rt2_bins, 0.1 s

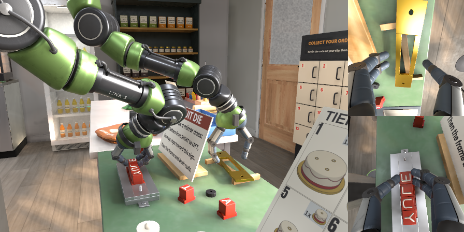R 308 96 50, -11 60 -80, 98 17 0, 21, tips 0 -19 145, 12 19 146, -12 18 147. L 596 97 47, 0 0 -100, 100 3 0, 71, tips 0 45 145, 12 -43 146, -12 -44 146. Base. Camera 344 -605 328, 12 97 -21, 99 -12 -2

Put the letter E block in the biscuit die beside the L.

0 128 128 127 128 128 128 243 128 128 128 128 128 128 128 128 128 128 128 128 128 128 128 110 128 128 128 128 128 128 128 128 128 128 128 128
